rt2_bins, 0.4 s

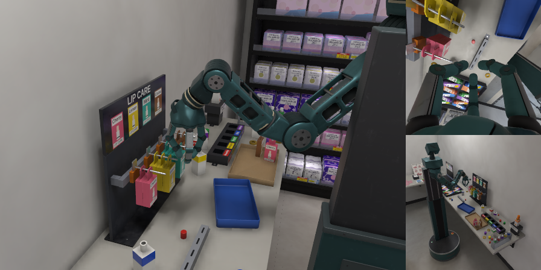R -96 490 284, 0 1 -100, -8 -100 -1, 23, tips 0 -20 152, 17 10 152, -17 10 152. Base. Camera -860 232 708, 88 25 -41, 29 -96 5

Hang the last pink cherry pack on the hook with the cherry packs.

0 191 90 129 127 128 87 215 128 128 128 128 128 128 128 128 128 128 128 128
